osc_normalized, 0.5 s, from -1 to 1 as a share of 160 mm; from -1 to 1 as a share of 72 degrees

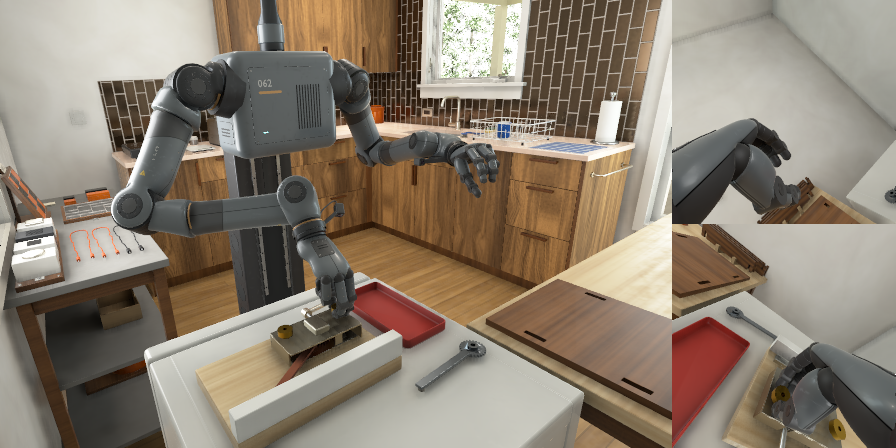R 486 -132 79, 1 1 -100, 100 -10 1, 16, tips 16 31 123, 25 64 125, 6 61 123, -13 40 62. L 508 248 253, 70 -30 -65, -60 25 -76, 36, tips 17 -21 124, 26 -73 125, 6 -73 124, -13 -40 67. Camera 1046 -506 482, -78 53 -33, 57 82 -4

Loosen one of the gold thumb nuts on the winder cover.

[-0.004, -0.002, 0.005, -0.013, -0.008, 0.774, 0.94, -0.027, -0.195, 0.111, 0.007, 0.104, 0.049, 0.000, 0.091, 0.048, -0.001, 0.003, -0.024, 0.000, 0.000, 0.000, 0.000, 0.000, 0.000, 0.25, 0.000, 0.000, 0.000, 0.000, 0.000, 0.000, 0.000, 0.000, 0.000, 0.000, 0.000, 0.000]
